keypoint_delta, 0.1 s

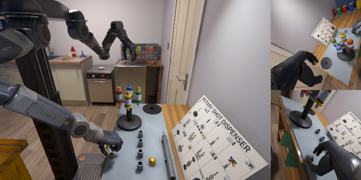R -112 510 448, 0 100 0, 83 0 55, 35, tips 15 22 124, 24 72 125, 6 72 126, -10 41 66, -22 39 60. L -41 192 938, 0 100 0, -80 0 59, 44, tips 15 -17 124, 24 -76 125, 6 -76 125, -10 -40 66, -22 -39 59. Base. Camera 565, 0 42 91, 100 0 0

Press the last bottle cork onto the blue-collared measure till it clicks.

R500510501t500499500i500500500r500500499l500500500 L500500500t500500500i500500500m500500500r500500500l501500499 B500500500
